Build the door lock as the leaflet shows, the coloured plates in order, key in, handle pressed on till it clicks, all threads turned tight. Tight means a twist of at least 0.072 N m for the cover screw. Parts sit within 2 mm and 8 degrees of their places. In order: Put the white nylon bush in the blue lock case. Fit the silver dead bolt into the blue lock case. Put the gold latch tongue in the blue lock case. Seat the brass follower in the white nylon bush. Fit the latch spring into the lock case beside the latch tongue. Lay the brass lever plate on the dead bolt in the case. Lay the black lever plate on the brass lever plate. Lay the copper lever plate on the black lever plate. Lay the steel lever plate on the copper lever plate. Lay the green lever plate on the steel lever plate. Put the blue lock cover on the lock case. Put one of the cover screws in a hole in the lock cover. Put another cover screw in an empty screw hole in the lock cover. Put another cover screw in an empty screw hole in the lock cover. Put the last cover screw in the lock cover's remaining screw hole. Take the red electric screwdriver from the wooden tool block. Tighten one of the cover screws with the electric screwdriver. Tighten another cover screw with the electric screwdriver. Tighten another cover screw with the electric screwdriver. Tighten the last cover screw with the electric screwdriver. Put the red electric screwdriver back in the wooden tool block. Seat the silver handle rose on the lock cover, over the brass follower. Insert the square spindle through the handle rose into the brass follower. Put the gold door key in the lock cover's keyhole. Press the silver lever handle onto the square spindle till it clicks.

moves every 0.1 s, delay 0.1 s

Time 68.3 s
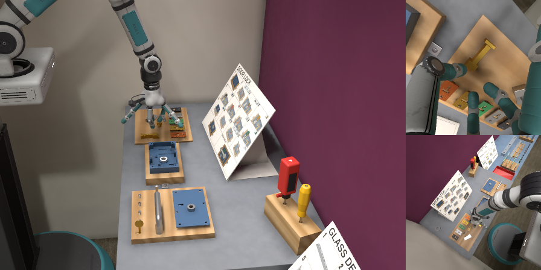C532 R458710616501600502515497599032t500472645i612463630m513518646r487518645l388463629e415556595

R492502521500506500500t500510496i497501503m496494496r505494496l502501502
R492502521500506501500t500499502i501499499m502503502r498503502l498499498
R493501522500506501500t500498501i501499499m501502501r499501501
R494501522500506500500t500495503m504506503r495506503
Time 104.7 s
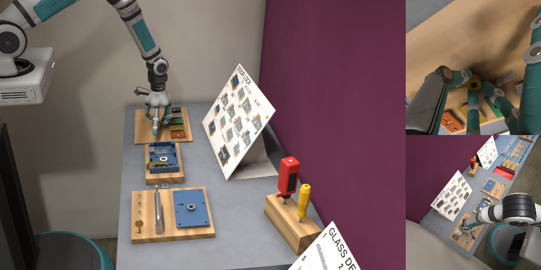C532 R461721636500600500597500526019t500483648i609464632m511515647r490514648l387463629e418570608

Rt500515490i499500500m492490492r509488491l506502505
Rt500521487i496501503m490486490r511485489
Rt500519488i495502504l506502505
Ri496502503l506502505
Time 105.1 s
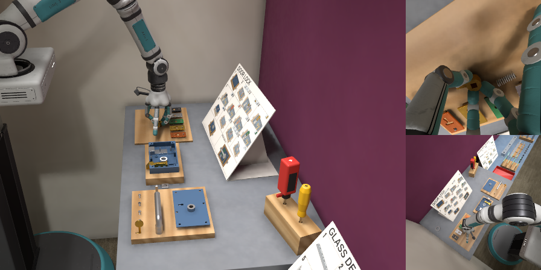C532 R461722636500600500597500526017t500485646i605465636m510514646r490513647l392465633e418571608

Ri498501501l506502505
R499497499t500518489l506502504
R499490499i502499499l506502504
R499484499i503499498l506502504
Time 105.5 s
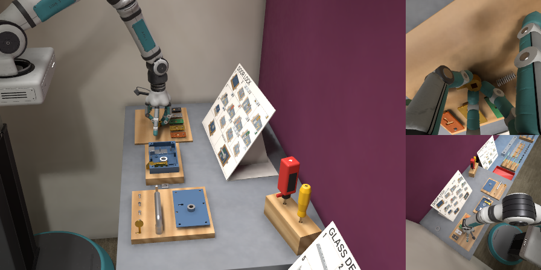C532 R461721636500600500597500526016t500485646i597469642m510514646r490513647l398467638e418570608

R499487499l507502504
Rl507502504
hold
Ri499500500l505502502
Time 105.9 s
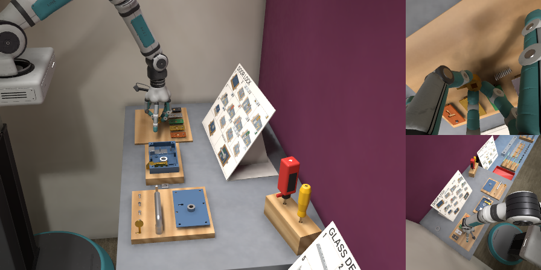C532 R461717636500600500597500526016t500485646i600468640m510514646r490513647l406469643e416567607

Ri504499497l494498496
Ri504499497l492498495
Rl490497494
Ri504499497l491497494
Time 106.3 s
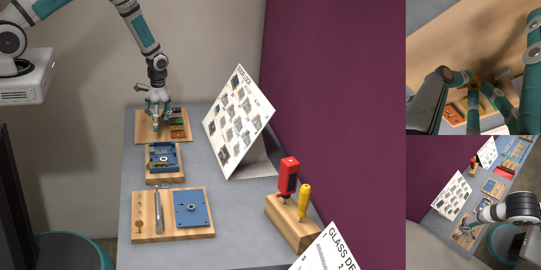C532 R461717636500600500597500526016t500485646i602467638m510514646r490513647l404469641e416567607

Ri504499497l491497494
Ri503499497l492498494
Ri503499497l494498495
Ri503499497l495498495
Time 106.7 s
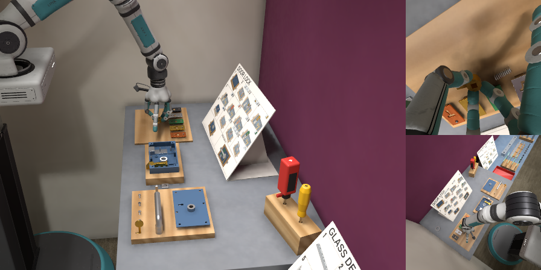C532 R461717637500600500597500526016t500485646i606466635m510514646r490513647l394466635e416567607

hold
hold
R502494485500499500500
R505489469500498500500
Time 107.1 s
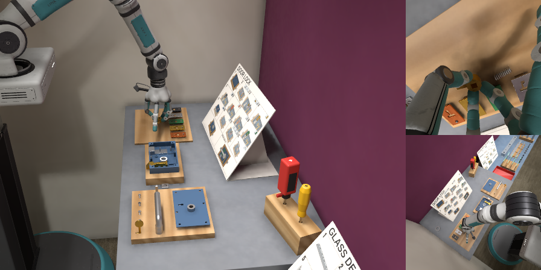C532 R461717637500600500597500526016t500485646i608465633m510514646r490513647l389464630e416567607

R507485457500497500500
R507484451500497500500
R507483448500497499500
R507483447500497499500
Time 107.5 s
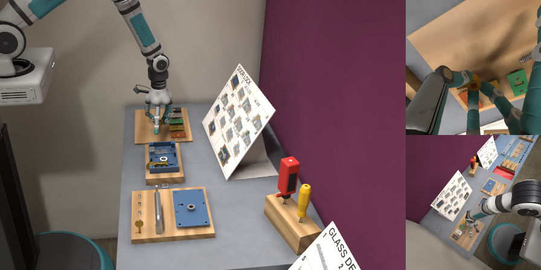C532 R463712620500600500596500530016t500485646i609465633m510514646r490513647l389464630e417561597

R508483448499496500500
R508484448499496500500
R508487447499496500500
R508491446500496499500
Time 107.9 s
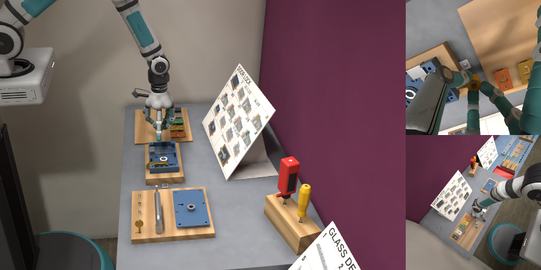C532 R466705598501600500594499535016t500485646i609465633m510514646r490513647l389464630e417554584

R508498446500496499500
R508505448499497500500
R506511453499497500500
R506514461
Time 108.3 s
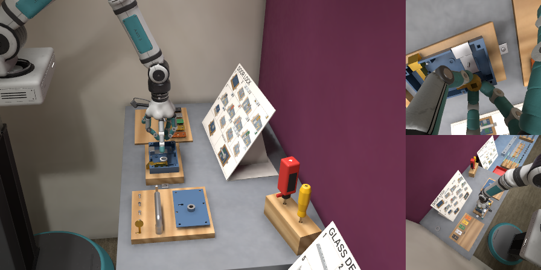C532 R469704576501600501592499540016t500485646i609465633m510514646r490513647l389464630e419553571

R503516472499499500500
R502516482499499500500
R501510491
hold
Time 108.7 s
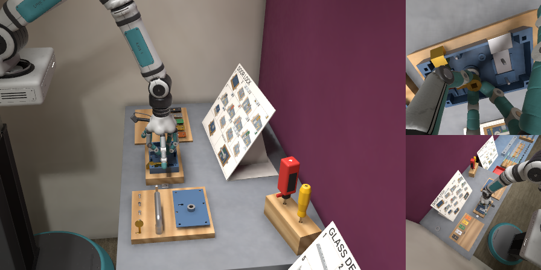C532 R471711563501600500591499542016t500485646i609465633m510514646r490513647l389464630e423558564

hold
hold
hold
hold
